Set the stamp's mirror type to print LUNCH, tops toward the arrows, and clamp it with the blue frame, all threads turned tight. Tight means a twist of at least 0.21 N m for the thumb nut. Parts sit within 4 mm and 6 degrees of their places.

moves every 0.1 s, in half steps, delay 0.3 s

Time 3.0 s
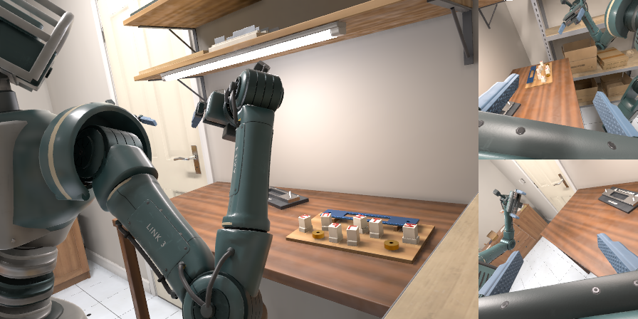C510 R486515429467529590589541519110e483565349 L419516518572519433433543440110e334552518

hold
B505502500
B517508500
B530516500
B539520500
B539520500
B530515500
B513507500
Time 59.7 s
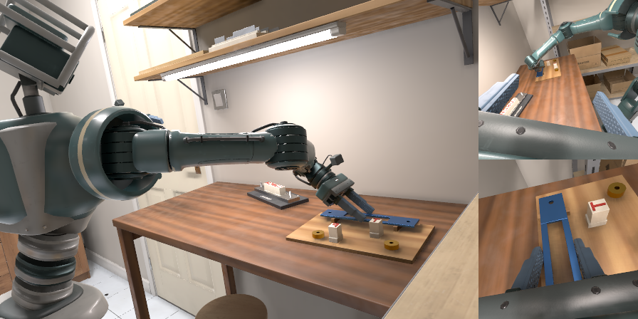C510 R569587459557563448433500426046e517528420 L420516538572519433433543440110e336553539

R498464502500498500500
R495444516500488500500
R487440533500472500500
R475454565500446498500
R464476594500424498500
R457486608498412500500
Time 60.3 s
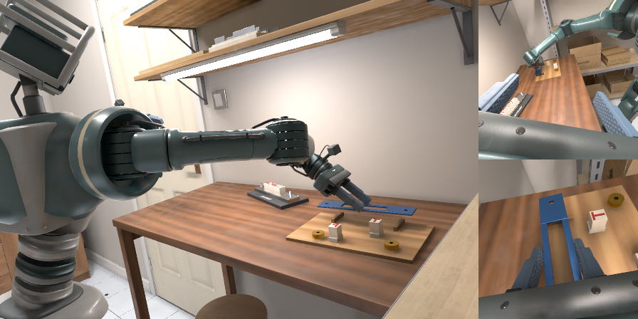C510 R569579462561563452438500421046e518526418 L420516538572519433433543440110e336553539

R453488612498410500500e501486478
R449488614500408500500e501484478
R445488614500408500500
R445492610500410500500
R441494611500408502500
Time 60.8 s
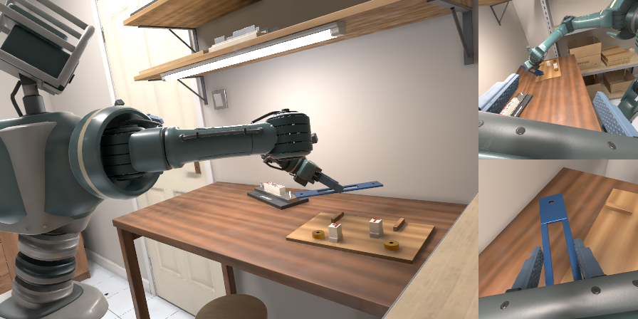C510 R557572491577563511515500401046e518521412 L420516538572519433433543440110e336553539

R439498607500410502500
R439500603500412502500e501488516
R446502588500424502500
R457502568502440500500
R461504558502446500500e498480536 Le498500500
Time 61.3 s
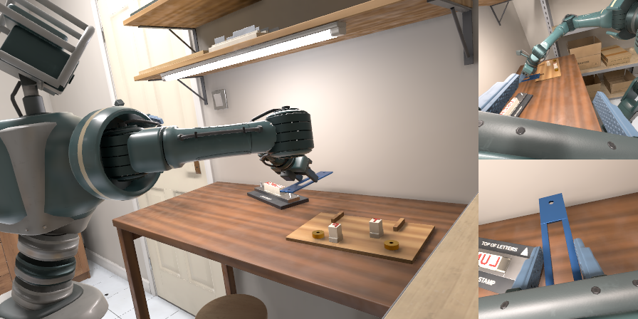C510 R541571519544563564583500444046e518520411 L420516538572519433433543440110e336553539

R464502552500450502500
R468498549500456500500
R470500545500460500500
R468502543500460500500e494544536 Le498500500
R466502543500456500500e492558544
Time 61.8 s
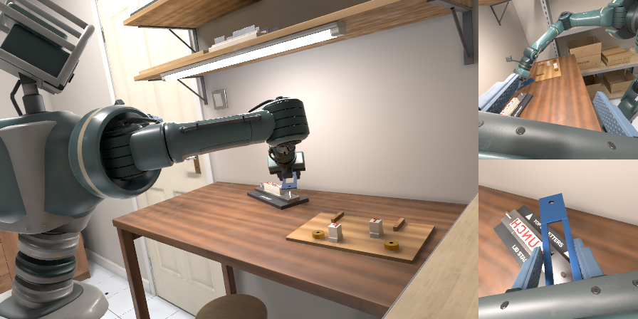C510 R530571535508562578599501489046e518516421 L420516538572519433433543440110e336553539

R462508550500448500500e481556561
R455510556502442500500
R464518540502458500500
R483522517502480500500
R498514504
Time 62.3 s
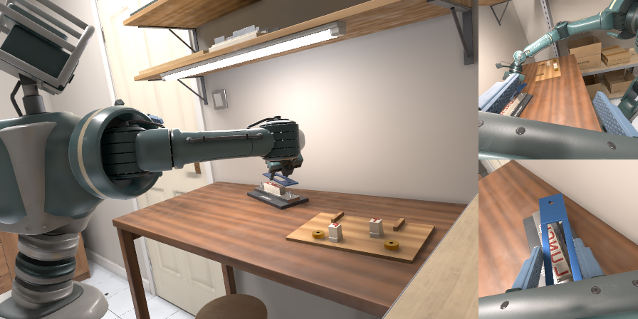C510 R521573548474562574595501532046e514528436 L420515538572519433433543440110e335553539

R500506500
hold
hold
hold
hold
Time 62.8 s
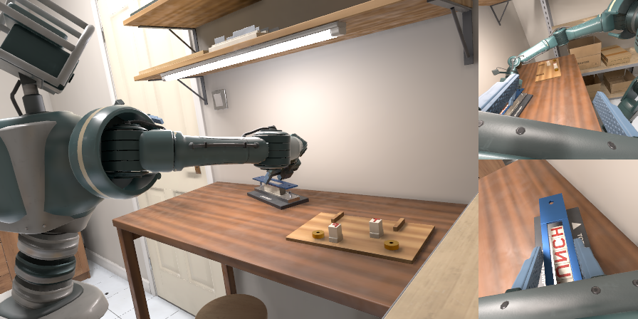C510 R519576550468562572591501540046e512531441 L420516538572519433433543440110e335553539

R500500500
R500502500
R500506500500498498500
R500508500
R500510500
R502510498
R500510498
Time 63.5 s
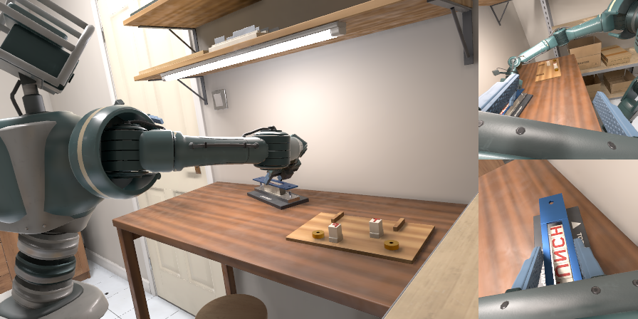C510 R519577550468562572591500541046e512532441 L420516538572519433433543440110e335553539

R500510500
R500510500
R500510500
R500514500
R500514502
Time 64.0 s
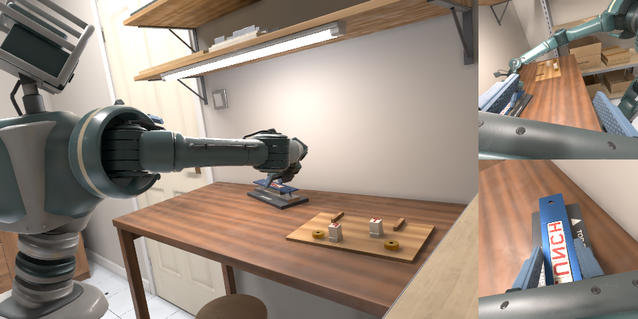C510 R519579550468562572591500541046e511533442 L420516538572519433433543440110e335553539

R500510500
R498510500
R500510500
R500510500
R500508500
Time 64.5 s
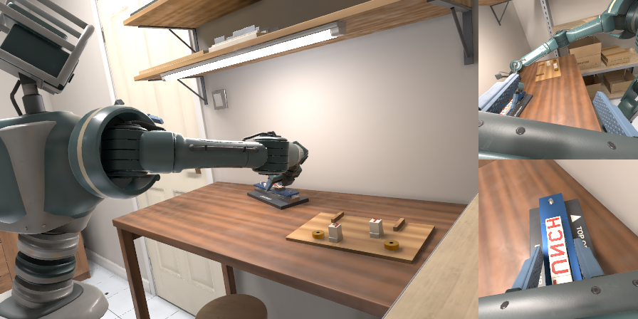C510 R519582550468562572591500541046e511534442 L420516538572519433433543440110e335553539

R498508500
hold
hold
R500500500500500500500
hold
hold
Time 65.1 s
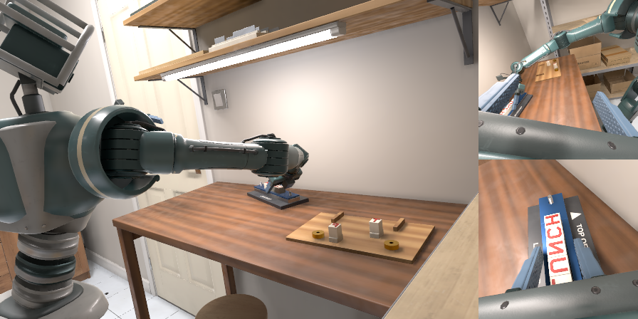C510 R519584550468561572591500541046e510536442 L420516538572519433433543440110e335553539

hold
R500500500500500500511
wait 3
R500496500
R500482500
R500466496498498498485
R501450488496496498500
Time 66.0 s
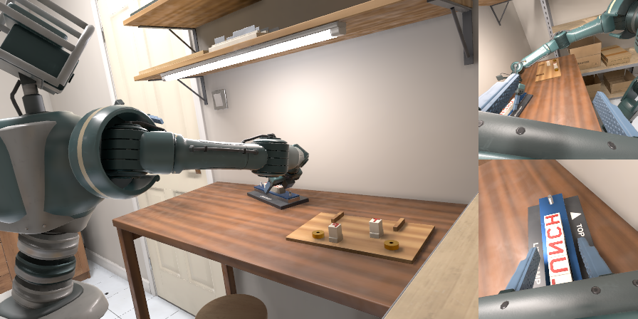C510 R519584550468561572591500541057e510536442 L420516538572519433433543440110e335553539

R503452470492492496500
R509474436486484489500
R512494408481476485500
R515502397477472485500
R513504396477470485500
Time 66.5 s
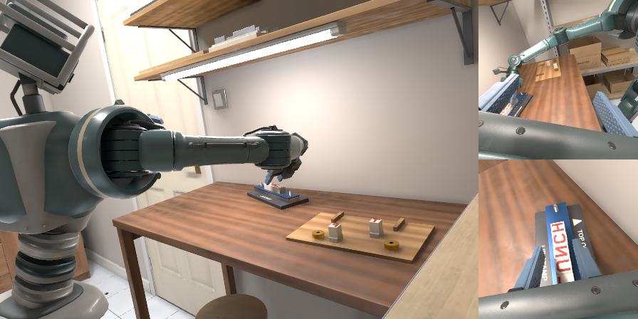C510 R519575546466565568589499545042e514529437 L420516538572519433433543440110e335553539

R513502396477470485500
R515504395477470483500
R517502397479470483500
R517502399479472481500
R517502399481472479500
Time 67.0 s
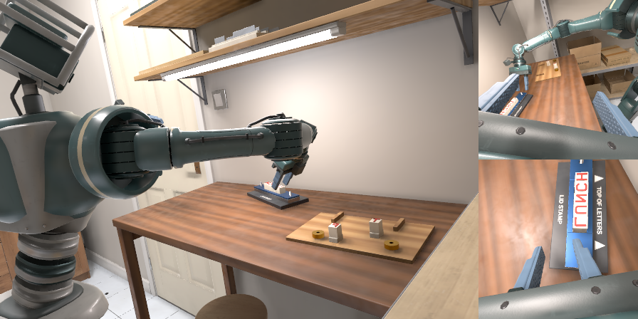C510 R522575521463580547577498564042e517524426 L420516538572519433433543440110e335553539

R517502399485470477500
R519500399485470477500
R519500399485472477500
R518500401485472477500
R519504399485472477500
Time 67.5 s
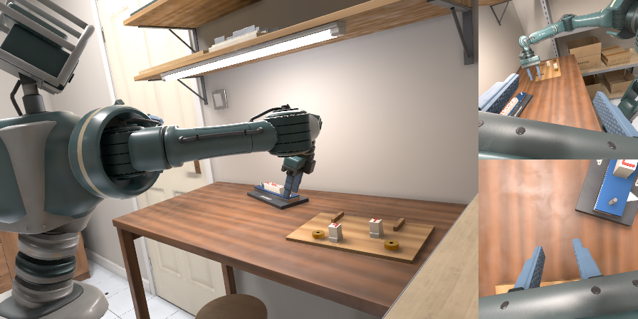C510 R527575491472594521554498584042e518519408 L420516538572519433433543440110e335553539

R519512399487474477500
R518520403491476480500
R518528407493478482500
R516532421495482486500
R511526440496488490500
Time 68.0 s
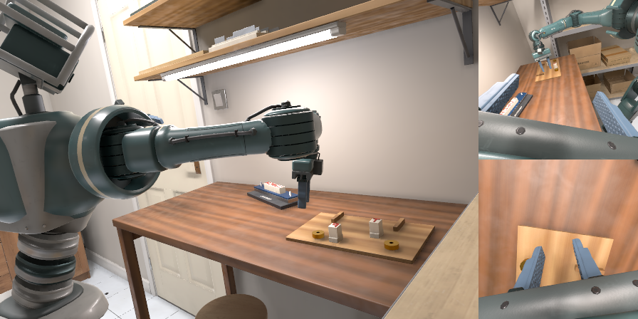C510 R531576467488599505534499594042e516518393 L420516538572519433433543440110e335553539

R506518462496494494500
R503508482
R502502496
hold
R500500502
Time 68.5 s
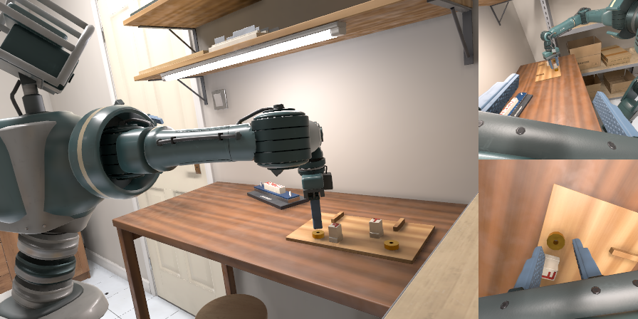C510 R535583448500600500520500598042e511518378 L420516538572519433433543440110e335553539

hold
R500500500500498500497
R498510502500498500497
R494524504502500500500
R494532502
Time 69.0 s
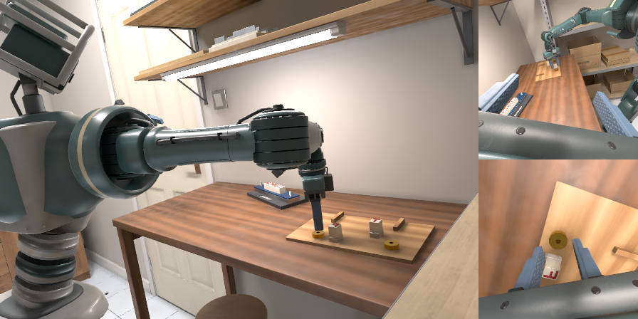C510 R535583448500600500520500598040e511518378 L420516538572519433433543440110e335553539

R498530500
R500520500
hold
hold
R500500500500500500481
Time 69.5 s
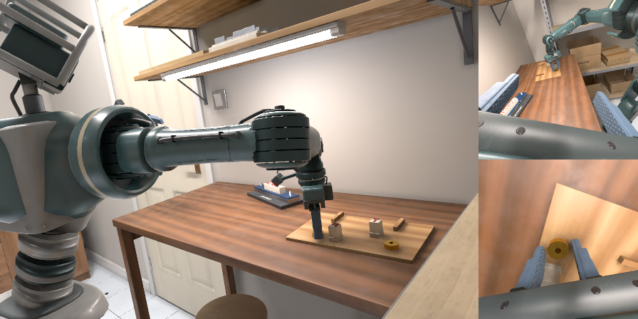C510 R534590449500600500520500598039e511519379 L420516538572519433433543440110e335553539

hold
hold
hold
hold
hold
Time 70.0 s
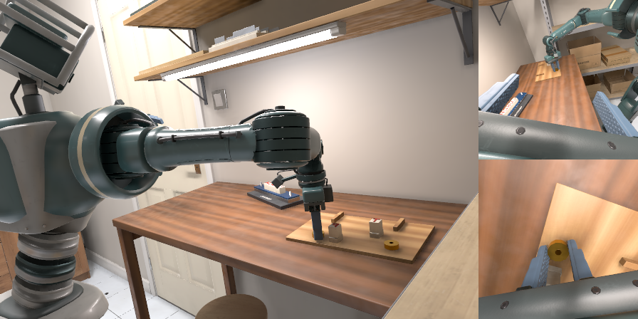C510 R534590449500600500520500598028e511519379 L420516538572519433433543440110e335553539

R500484500500500500490
R500464500
R498442502
R498432510500496500500
R498444544500484500500
R496468580500472500500e529494569 Le500500500
R495484602498466498500
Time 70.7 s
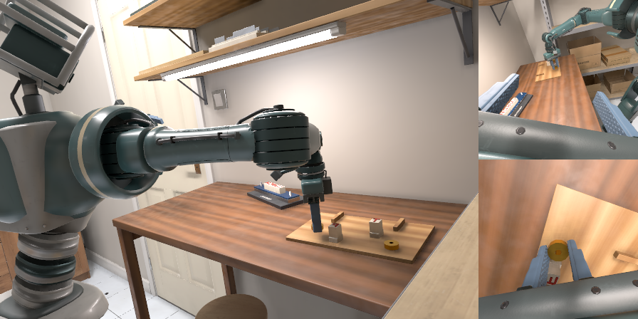C510 R534581449500600501519500598028e511518378 L420516538572519433433543440110e335553539

R495490608500464498500
R493494608500464500500
R493494608500464500500
R493496608500462500500
R493498608502462500500
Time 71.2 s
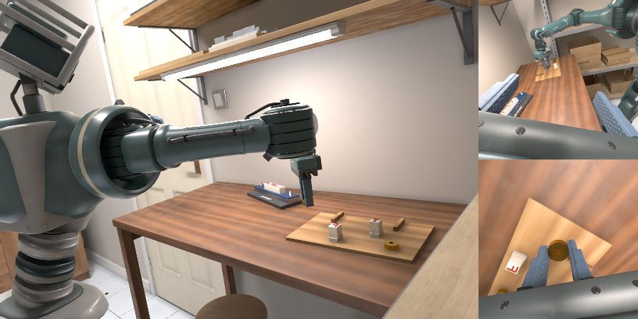C510 R533575472500600500492500600028e518517401 L420516538572519433433543440110e335553539

R493500610502462500500
R495502608500464498500
R495502608500464498500
R495504608502464498500
R494508592502468500500
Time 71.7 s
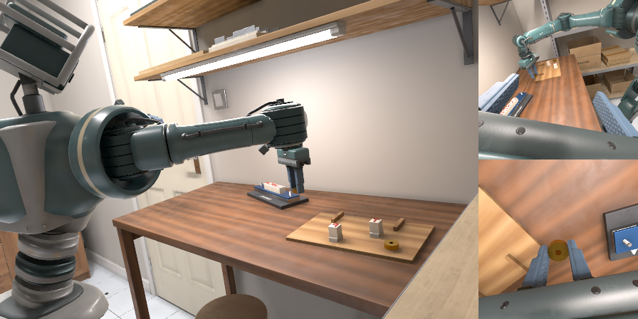C510 R531574497499600500462499592028e518517424 L420516538572519433433543440110e335553539

R495512572500474500500
R500518546500484498500
R501522520
R502516504
hold
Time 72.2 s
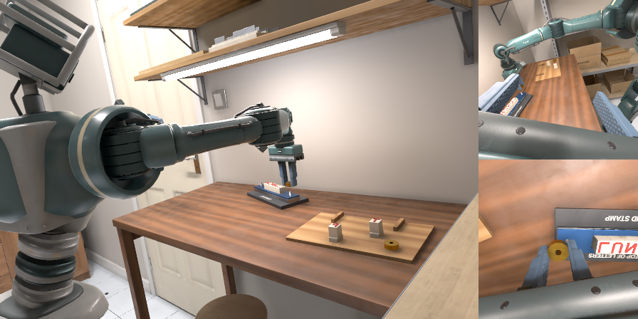C510 R529576524499600500435499576028e507519454 L420516538572519433433543440110e335553539

hold
hold
R500500500500500502500
R500504498
R498508498500498502500
